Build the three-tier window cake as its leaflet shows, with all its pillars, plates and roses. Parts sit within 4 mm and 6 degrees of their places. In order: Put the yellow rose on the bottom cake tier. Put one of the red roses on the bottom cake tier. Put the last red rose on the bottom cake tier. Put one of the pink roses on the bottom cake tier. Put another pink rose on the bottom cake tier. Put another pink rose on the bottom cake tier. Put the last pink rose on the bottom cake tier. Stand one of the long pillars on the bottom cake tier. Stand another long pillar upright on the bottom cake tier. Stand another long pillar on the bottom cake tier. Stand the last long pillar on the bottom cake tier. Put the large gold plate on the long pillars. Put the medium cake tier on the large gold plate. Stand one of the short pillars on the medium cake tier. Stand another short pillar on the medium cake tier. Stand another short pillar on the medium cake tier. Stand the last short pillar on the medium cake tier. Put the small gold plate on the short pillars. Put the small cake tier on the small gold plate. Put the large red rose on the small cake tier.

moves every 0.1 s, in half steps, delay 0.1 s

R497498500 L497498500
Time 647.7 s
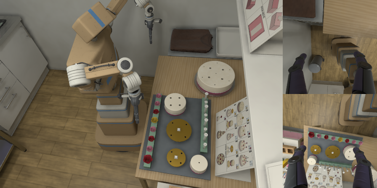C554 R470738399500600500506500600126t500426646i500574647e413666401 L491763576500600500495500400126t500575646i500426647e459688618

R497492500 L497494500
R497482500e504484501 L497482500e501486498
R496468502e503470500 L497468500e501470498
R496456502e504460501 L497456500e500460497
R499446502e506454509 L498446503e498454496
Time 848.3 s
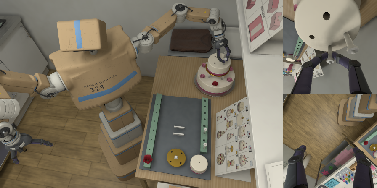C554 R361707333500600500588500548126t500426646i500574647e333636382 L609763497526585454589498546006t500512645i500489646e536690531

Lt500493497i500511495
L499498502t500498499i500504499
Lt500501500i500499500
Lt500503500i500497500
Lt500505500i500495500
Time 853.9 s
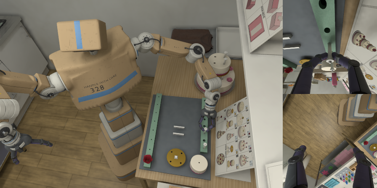C554 R361707333500600500588500548126t500426646i500574647e333636382 L566807397486585449596501474006t500512646i500489646e553719475

hold
L499484502
L499462502
L499442504
L498428509
L505420526500496500500
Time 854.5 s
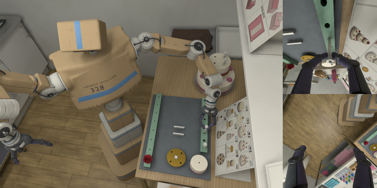C554 R361707333500600500588500548126t500426646i500574647e333636382 L566796398486585449597500474006t500512646i500489646e555714480

L513418555500490500500
L518426579499486502500
L522436594499482502500
L524448601499482502500
L526452602500482500500
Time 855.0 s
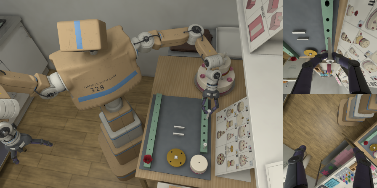C554 R361707333500600500588500548126t500426646i500574647e333636382 L572778418494585447599500488006t500512646i500489646e553702503

L526454602502482501500
L526454602502482501500
L523454602499482502500e459460572
L523456602499482502500e456468565
L526456602500482500500
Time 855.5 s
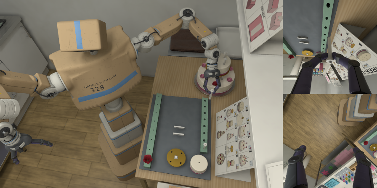C554 R361707333500600500588500548126t500426646i500574647e333636382 L579767446503585447600500505006t500512646i500489646e542690523

L526454602502482501500
L524454601502482501500
L523456600500482500500
L525454604500482500500
L524454601500482500500
